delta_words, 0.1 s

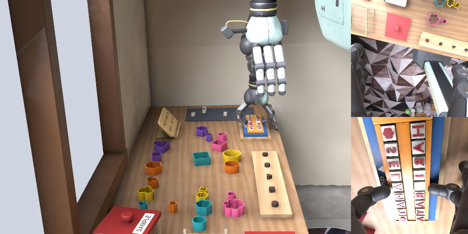R 270 695 1841, -4 100 1, 100 4 -8, 51, tips 0 -36 130, 23 78 145, 0 33 129, -23 78 145. L 184 318 1125, 0 100 0, -8 0 100, 126, tips 0 76 145, 23 -74 147, 0 -74 147, -23 -74 147. Base. Camera 726, -2 33 94, 100 5 0

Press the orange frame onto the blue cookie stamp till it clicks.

R right 1 down 16 tipright 1 close 14t500511499i500500500m500484497r500500500 L left 1 tipaway 0 B500500500
